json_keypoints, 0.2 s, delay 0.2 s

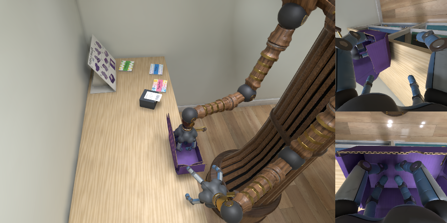R 584 -33 21, 1 0 -100, 69 72 1, 33, tips 0 -26 179, 27 1 179, 0 27 179, -27 0 179. L 557 241 97, 10 -74 -66, -62 47 -62, 175, tips 0 97 179, 97 0 179, 0 -98 179, -97 0 179. Base. Camera 846 663 1107, -14 -67 -73, -99 16 5
{"right": {"points": [582.7, -32.4, 140.8, 565.3, -51.8, 20.7, 602.4, -13.3, 21.0], "thumb": [0.0, -26.1, 178.5], "index": [26.6, 0.6, 178.6], "middle": [-0.3, 27.0, 178.6], "ring": [-27.2, 0.2, 178.6]}, "left": {"points": [545.9, 330.1, 176.9, 496.5, 287.4, 36.7, 618.2, 194.7, 157.9], "thumb": [0.0, 97.2, 179.0], "index": [97.2, -0.4, 178.9], "middle": [0.0, -97.6, 179.1], "ring": [-97.0, -0.4, 178.8]}, "base": [0.0, 0.0, 0.000]}

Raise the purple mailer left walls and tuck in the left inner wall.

{"right": {"points": [580.4, -33.3, 131.2, 561.6, -55.0, 10.8, 603.6, -11.4, 11.6], "thumb": [0.0, -32.5, 181.6], "index": [34.6, 2.6, 182.7], "middle": [-0.4, 27.3, 178.7], "ring": [-27.4, 0.3, 178.8]}, "left": {"points": [550.3, 328.9, 176.2, 508.5, 280.2, 43.8, 614.8, 199.4, 149.5], "thumb": [0.0, 87.4, 179.2], "index": [77.7, -0.4, 178.9], "middle": [0.0, -80.0, 179.1], "ring": [-77.5, -0.4, 178.8]}, "base": [-0.1, 0.0, 0.000]}
